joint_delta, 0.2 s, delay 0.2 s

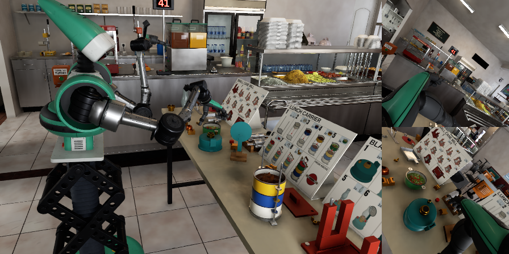R joints 71 10 -60 79 41 -77 32, 585 61 172, 1 0 -100, 91 42 1, 96, tips 15 -26 114, 21 120 115, 4 121 116, -12 122 112, -28 118 92. L joints 52 -6 -1 138 115 90 -112, 402 375 533, 90 40 -16, 36 -91 -22, 96, tips 15 12 123, 21 -106 124, 4 -106 125, -13 -107 122, -28 -104 102. Torso joints 293. Base. Camera 98 -1198 646, 27 90 -35, 96 -28 2

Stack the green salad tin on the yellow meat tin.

Rt500499500i500499501r500500500l500500500 L500500501500501500500500 B526569500
